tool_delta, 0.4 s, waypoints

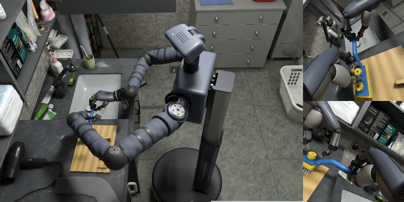R -356 1228 988, -64 76 -14, -77 -64 6, 11, tips 16 33 125, 22 59 125, 4 59 125, -13 58 122, -28 56 110. L -381 1229 869, 0 100 -1, 16 -1 -99, 23, tips 15 -28 124, 24 -65 126, 6 -66 125, -10 -40 65, -22 -39 59. Base. Camera 2323, -3 77 64, 100 3 0

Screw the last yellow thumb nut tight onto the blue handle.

R499500500500500500489t503519493i498487495m499498499r500497499l500500500 L501499500501500434499t500500500i500500500m500499501r500499500l501500501 B500500500
